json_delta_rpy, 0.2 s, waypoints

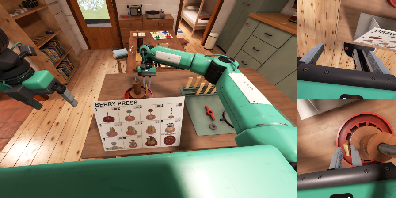R 613 -30 146, -34 5 -94, 13 99 1, 22. L 350 299 336, 0 -1 -100, 1 -100 1, 110. Base. Camera 130 -4 617, 61 -5 -79, -8 -100 0

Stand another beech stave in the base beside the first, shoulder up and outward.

{"right": {"position": {"x": -0.5, "y": -0.6, "z": 3.1}, "rotation": {"roll": 0.2, "pitch": -0.1, "yaw": 0.0}, "grip": 0.19}, "left": {"position": {"x": -0.1, "y": -0.7, "z": 0.4}, "rotation": {"roll": 0.3, "pitch": -0.1, "yaw": -0.8}}, "base": {"forward": 0.1, "left": 0.3, "turn_left": 0.0}}
